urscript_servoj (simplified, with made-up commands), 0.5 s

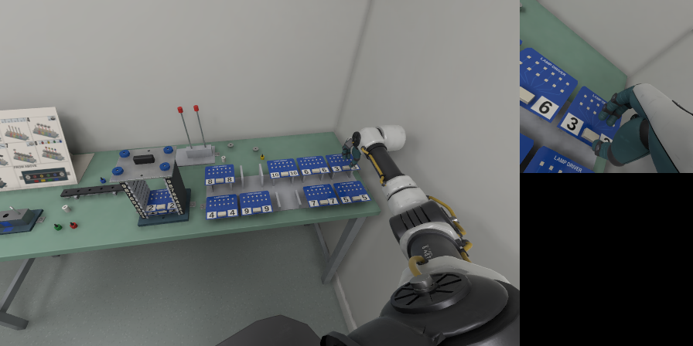R joints 24 49 60 46 -52 -3, 490 -651 110, 5 -2 -100, 94 -34 6, 28, tips 15 25 125, 23 69 126, 6 68 126, -10 40 66, -22 39 60. Torso joints 413. Base. Head -28 45. Camera 66 -45 713, 62 -33 -71, -47 -88 0
servoj([0.4184, 0.8516, 1.0429, 0.7950, -0.9090, -0.0594])
rq_move(180)
set_thumb([0.015, 0.025, 0.125])
set_index([0.023, 0.069, 0.126])
set_middle([0.006, 0.068, 0.126])
set_ring([-0.010, 0.040, 0.066])
set_little([-0.022, 0.039, 0.060])
set_torso([0.413])
set_base([0.000, 0.000, 0.0000])
set_head([-0.4874, 0.7863])

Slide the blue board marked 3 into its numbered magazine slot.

servoj([0.4158, 0.8446, 1.0366, 0.7916, -0.8996, -0.0621])
rq_move(181)
set_little([-0.021, 0.039, 0.060])
